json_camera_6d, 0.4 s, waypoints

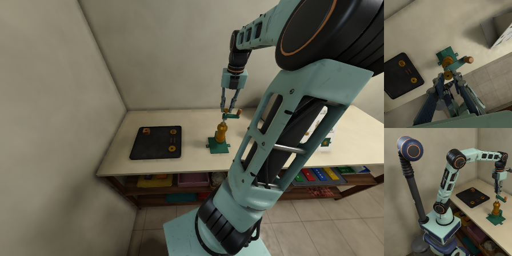R 174 -100 639, 1 70 71, 98 12 -13, 25. Base. Head -22 45. Camera 1498, 0 -71 -71
{"arm": {"position": [0.174, -0.100, 0.639], "rotation": [0.177, -0.702, 0.690, 0.984, 0.119, -0.131], "gripper": 0.025}, "base": [0.000, 0.000, 0.000], "head": [-0.385, 0.784]}

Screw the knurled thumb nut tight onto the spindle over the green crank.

{"arm": {"position": [0.175, -0.091, 0.650], "rotation": [0.155, -0.708, 0.689, 0.988, 0.102, -0.117], "gripper": 0.014}, "base": [0.000, 0.000, 0.000], "head": [-0.384, 0.783]}
